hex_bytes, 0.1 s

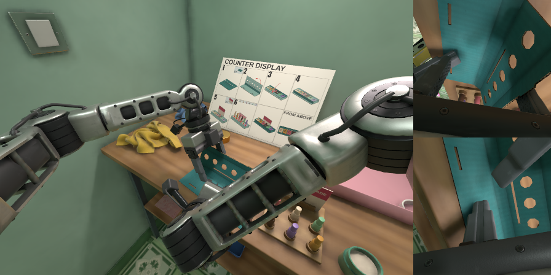R 16 386 270, 20 60 77, 43 -76 48, 0. L 21 346 333, 31 90 -30, 65 3 76, 84. Base. Camera 402, 0 58 81, 100 0 0

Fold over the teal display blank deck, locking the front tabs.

800800800800800800FFA7EA77F7E48318007E3464800800800
